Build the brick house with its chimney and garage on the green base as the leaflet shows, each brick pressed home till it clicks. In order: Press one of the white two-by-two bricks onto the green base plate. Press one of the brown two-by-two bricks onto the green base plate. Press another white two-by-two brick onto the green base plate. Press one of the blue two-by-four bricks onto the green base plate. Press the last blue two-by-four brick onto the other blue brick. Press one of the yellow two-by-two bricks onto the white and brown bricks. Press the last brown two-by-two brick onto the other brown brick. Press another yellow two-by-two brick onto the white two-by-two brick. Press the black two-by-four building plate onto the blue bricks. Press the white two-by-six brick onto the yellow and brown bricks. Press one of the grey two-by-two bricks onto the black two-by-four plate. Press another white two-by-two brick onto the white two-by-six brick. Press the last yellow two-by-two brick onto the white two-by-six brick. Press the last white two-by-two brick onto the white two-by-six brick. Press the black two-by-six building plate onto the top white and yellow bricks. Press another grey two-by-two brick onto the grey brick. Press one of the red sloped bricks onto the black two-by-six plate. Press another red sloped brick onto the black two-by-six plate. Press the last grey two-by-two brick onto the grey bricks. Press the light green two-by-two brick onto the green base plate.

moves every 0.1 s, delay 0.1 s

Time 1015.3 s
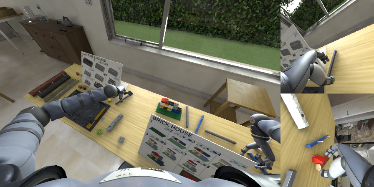C551 R643663264453579461561497421050t515514624i524579626m506579625r490540566l478539560e629580240 L462653360500600500489500401054t515488624i524419626m506419625r490460566l479461560e391593292 E500552

Re504501499 L500514500e500514500
R500500500e503501499 L500511500e500511500
Re502501500 L500507500e500508500
L500504500
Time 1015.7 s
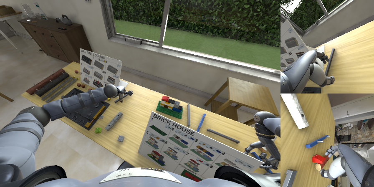C551 R643658264453579461561497421050t515514624i524579626m506579625r490540566l478539560e631575240 L462653360500600500489500401054t515488624i524419626m506419625r490460566l479461560e391594292 E500552

hold
hold
R500501500
hold
hold
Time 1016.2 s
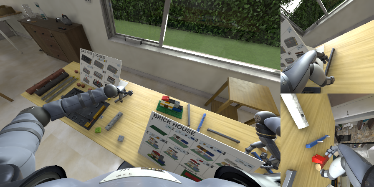C551 R643657264453579461561497421050t515514624i524579626m506579625r490540566l478539560e631574240 L462653360500600500489500401054t515488624i524419626m506419625r490460566l479461560e391594292 E500552

R500500499500502500500
R500500499500504500500
R501500499500506500500
R502499499500509501500
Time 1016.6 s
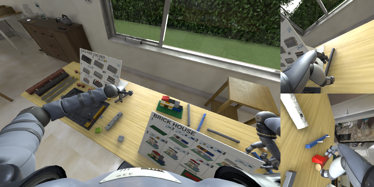C551 R644657264452579462558497419050t515514624i524579626m506579625r490540566l478539560e631575240 L462653360500600500489500401054t515488624i524419626m506419625r490460566l479461560e391594292 E500552

R502499498500512501500
R502499497500514501500
R503499496500516501500
R503498497501516501500
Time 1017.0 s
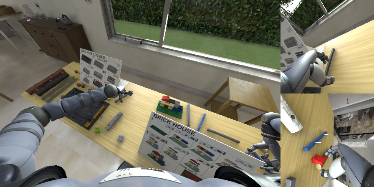C551 R644657264445578471544498410050t515514624i524579626m506579625r490540566l478539560e631576239 L462653360500600500489500401054t515488624i524419626m506419625r490460566l479461560e391594292 E500552

R502498497501516501500
R502498497501515501500
R502499498500513501500
R502499497500510501500
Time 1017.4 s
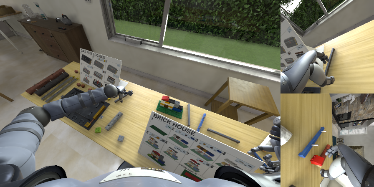C551 R645656263439578487520500402050t515514624i524579626m506579625r490540566l478539560e631576239 L462653360500600500489500401054t515488624i524419626m506419625r490460566l479461560e391594292 E500552

R501499498500508500500
R501499499500506500500
R500500499501504500500
R500500499501503500500
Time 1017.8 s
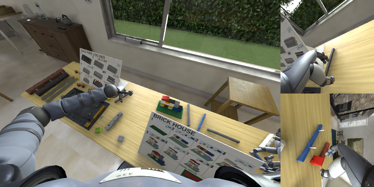C551 R646656263437577495508500400050t515514624i524579626m506579625r490540566l478539560e631576238 L462653360500600500489500401054t515488624i524419626m506419625r490460566l479461560e391594292 E500552

hold
R500500500500501500500
R500500500
hold
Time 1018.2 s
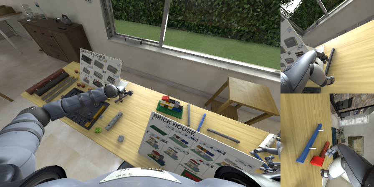C551 R646656262437577498504500400050t515514624i524579626m506579625r490540566l478539560e631576238 L462653360500600500489500401054t515488624i524419626m506419625r490460566l479461560e391594292 E500552

hold
R500505500500500501500
R500511500
R499517500
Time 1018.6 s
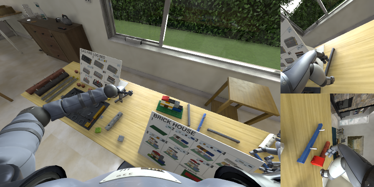C551 R646657263436577498504501400050t515514624i524579626m506579625r490540566l478539560e630577238 L462653360500600500489500401054t515488624i524419626m506419625r490460566l479461560e391594292 E500552

R499519499
R499518500500501500500
R500514500
R500509500
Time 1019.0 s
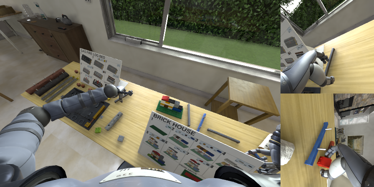C551 R645665262436577498503500400050t515514624i524579626m506579625r490540566l478539560e628585240 L462653360500600500489500401054t515488624i524419626m506419625r490460566l479461560e391594292 E500552

R500505500
hold
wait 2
R500500500t500508500i500491500m500492500
Rt500512500i500488500m500489500
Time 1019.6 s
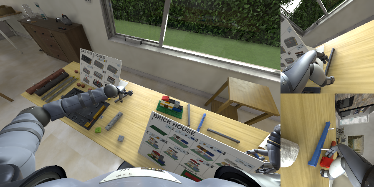C551 R646667263436577498503500400050t515514624i524579626m506579625r490540566l478539560e627587241 L462653360500600500489500401054t515488624i524419626m506419625r490460566l479461560e391594292 E500552

Rt499512500i500487500m500488500
Rt500509500i500494500m500495500
Rt500497500i500498499m500495500
Rt501506498i499495498m500497499r500500499l501500499
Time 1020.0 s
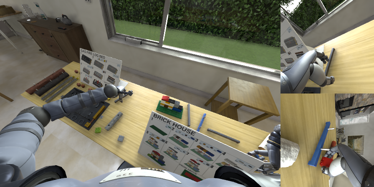C551 R646667263436577498503500400029t515524625i524568626m506569625r490540566l478539560e627587242 L462653360500600500489500401054t515488624i524419626m506419625r490460566l479461560e391594292 E500552

Rt501516496i499491498m500494498r500500497l501500497
Rt502525493i499489498m499492497
Rt502523493i499489497m499492496r500500497l501500497
Rt502523493i498487496m499489496r500500497l501501497
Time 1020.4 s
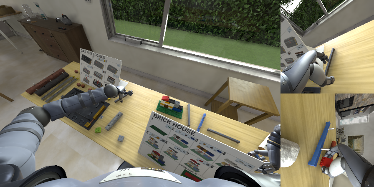C551 R646667263436577498503500400027t515525624i524566626m506567625r490540564l479539558e627587242 L462653360500600500489500401054t515488624i524419626m506419625r490460566l479461560e391594292 E500552

hold
Rr500500497l500500498
Rt503523493r500501497l500500498
hold
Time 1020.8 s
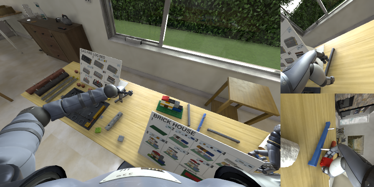C551 R646667263436577498503500400026t515525624i524566625m506567625r490540560l479539554e627587242 L462653360500600500489500401054t515488624i524419626m506419625r490460566l479461560e391594292 E500552

hold
R500498500r500501498l500501498 L500497500
R500492500e500492501 L500492500e500492500
R500484499e500484501 L499484500e500484500
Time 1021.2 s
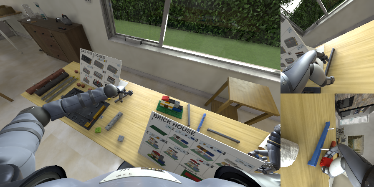C551 R646667263436577498503500400026t515525624i524566625m506567625r490541557l479540552e627587241 L462652360500600500489500401054t515488624i524419626m506419625r490460566l479461560e391595292 E500552

R500477499t502523493r499501499l500501499e501478500 L499478500e499479500
R499474500e502475498 L500474499e499477501
R499475500e502476499 L500475500e499478501
R500478499e501478500 L500478500e500479500
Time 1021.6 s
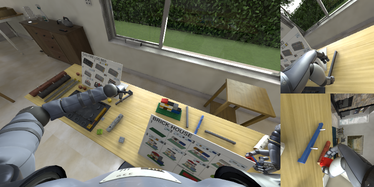C551 R645665263436577498503500400026t515525624i524566625m506567625r490542556l478541551e627585241 L462651360500600500489500401054t515488624i524419626m506419625r490460566l479461560e391594292 E500552

R500479500e500479501 L500479500e500479500
R500479500e499480501 L500479500e500479500
R500482500e498482502 L500482500e500480500
R500487499e497487504 L500488500e501483499
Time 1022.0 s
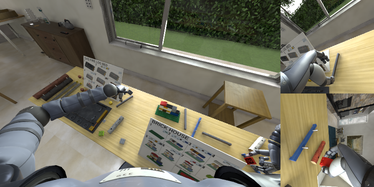C551 R646666262436577498503500400026t515525624i524566625m506567625r490542556l478541551e627587241 L462651360500600500489500401054t515488624i524419626m506419625r490460566l479461560e391595292 E500552

Re499494503 L500495500
hold
hold
hold
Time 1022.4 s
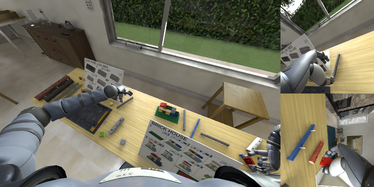C551 R646667262436577498503500400026t515525624i524566625m506567625r490542556l478541551e627587242 L462653360500600500489500401054t515488624i524419626m506419625r490460566l479461560e391595292 E500552

hold
R499499501500498499500
R499500503500497498500
R499500506500496497500
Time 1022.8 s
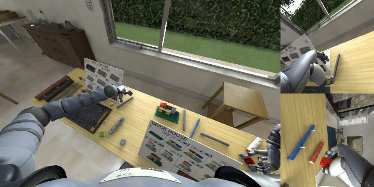C551 R645667263437577497505500400026t515525624i524566625m506567625r490542556l478541551e627587242 L462653360500600500489500401054t515488624i524419626m506419625r490460566l479461560e391595292 E500552

R498500509500494496500
R498501510501491494500
R498501512501489493500
R498500513501488493500
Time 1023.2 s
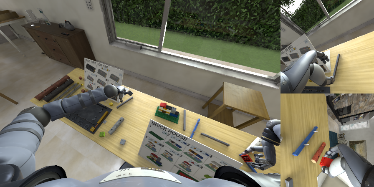C551 R645668266443582491516500401026t515525624i524566625m506567625r490542556l478541551e627585242 L462653360500600500489500401054t515488624i524419626m506419625r490460566l479461560e391595292 E500552

R497501515502487492500
R496502515503487492500
R496501514503487492500
R497501514503487492500
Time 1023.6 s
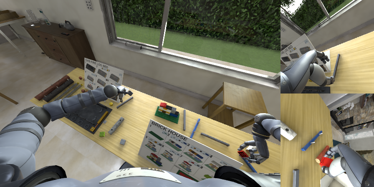C551 R644669272456588483535500406026t515525624i524566625m506567625r490542556l478541551e628584242 L462653360500600500489500401054t515488624i524419626m506419625r490460566l479461560e391595292 E500552

R497501514504488493500
R497501514505488493500
R497501514505487493500
R497502514505487493500
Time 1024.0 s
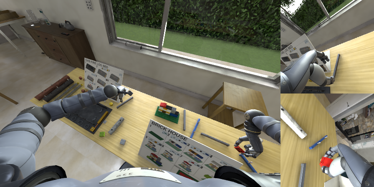C551 R643669279470594482553501415026t515525624i524566625m506567625r490542556l478541551e628583242 L462653360500600500489500401054t515488624i524419626m506419625r490460566l479461560e391595292 E500552

R497502513505487493500
R496502513505487493500
R496502513506487494500
R497502513506487494500
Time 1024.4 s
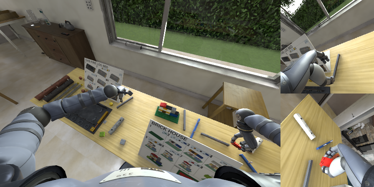C551 R642670285483597484569500427026t515525624i524566625m506567625r490542556l478541551e629582242 L462653360500600500489500401054t515488624i524419626m506419625r490460566l479461560e391595292 E500552

R497502513506487494500
R497501513507487495500
R498501513507487495500
R498502512507487495500
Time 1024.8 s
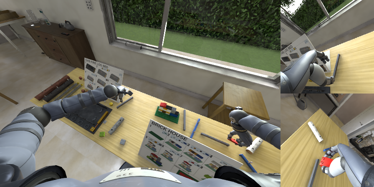C551 R642671291494599492582501443026t515525624i524566625m506567625r490542556l478541551e629581241 L462653360500600500489500401054t515488624i524419626m506419625r490460566l479461560e391595292 E500552

R497502512507487496500
R498502513508487496500
R498502513508487497500
R498502512508487497500
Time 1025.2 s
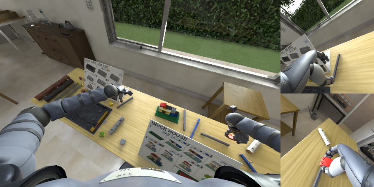C551 R641672297501600502592500460026t515525624i524566625m506567625r490542556l478541551e629580240 L462653360500600500489500401054t515488624i524419626m506419625r490460566l479461560e391595292 E500552

R498502512508488497500
R498502512508488498500
R498502513509487498500
R499502512509487498500
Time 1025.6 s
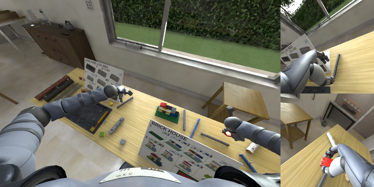C551 R640673303503599515598500479026t515525624i524566625m506567625r490542556l478541551e630578239 L462653360500600500489500401054t515488624i524419626m506419625r490460566l479461560e391595292 E500552

R499503512509487499500
R498502512509487500500
R499502512508487500500
R499502512508487500500
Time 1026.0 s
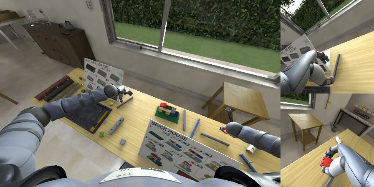C551 R639674309500596528600501499026t515525624i524566625m506567625r490542556l478541551e631576238 L462653360500600500489500401054t515488624i524419626m506419625r490460566l479461560e391595292 E500552

R499503513509487500500
R499504513509487501500
R499505512509487502500
R500508512509488502500
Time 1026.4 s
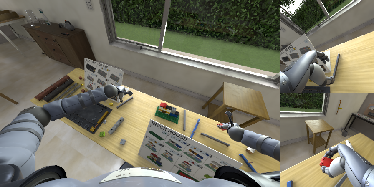C551 R639676316491591541598501522026t515525624i524566625m506567625r490542556l478541551e631576236 L462653360500600500489500401054t515488624i524419626m506419625r490460566l479461560e391595292 E500552

R500512512509488502500
R500519509508491502500
R499524504506495502500
R499522501e487531489
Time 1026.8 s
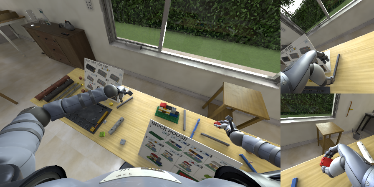C551 R638682320482586548594500534026t515525624i524566625m506567625r490542556l478541551e629582234 L462653360500600500489500401054t515488624i524419626m506419625r490460566l479461560e391595292 E500552

R500517500502500500500e487527488
R500512499e490518492
R501507499501500500500e493512494
R501503500e495508495
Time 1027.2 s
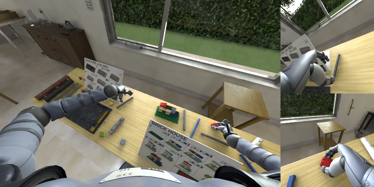C551 R638689320481584550594500535026t515525624i524566625m506567625r490542556l478541551e624593230 L462653360500600500489500401054t515488624i524419626m506419625r490460566l479461560e391595292 E500552

R500502500e496506496
hold
hold
hold
